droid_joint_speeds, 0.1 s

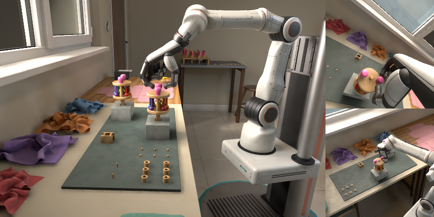R joints -6 -16 108 -41 69 19, 530 -7 187, -2 0 -100, 89 -45 -2, 19, tips 24 38 155, 24 94 157, 9 63 100, -14 57 88, -31 56 78. Torso joints 244. Base. Camera 745 937 410, -23 -93 -30, -97 23 1

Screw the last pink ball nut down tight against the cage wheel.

[0.42, -0.02, 0.04, 1.16, -0.39, -1.68, 0.86, 0.000, 0.000, 0.000, 0.000, 0.000, 0.000, 0.000, 0.000, 0.000, 0.001, -0.003, 0.021, 0.000, 0.000, 0.000, 0.000, 0.000, 0.000, 0.00]
